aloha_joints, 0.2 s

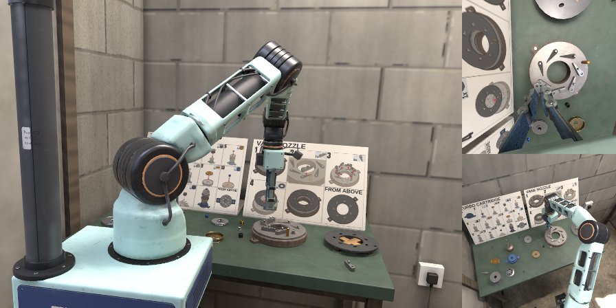R joints 47 53 45 79 -40 63 -97, 582 -201 90, 0 0 -100, -98 -20 0, 11. Torso joints 371. Base. Camera -580 -229 452, 98 14 -17, 14 -99 4
[0.814, 0.931, 0.790, 1.385, -0.694, 1.108, -1.688, 0.08, 0.371, 0.000, 0.000, 0.000]

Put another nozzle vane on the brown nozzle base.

[0.860, 0.958, 0.770, 1.354, -0.694, 1.103, -1.743, 0.01, 0.371, 0.000, 0.000, 0.000]
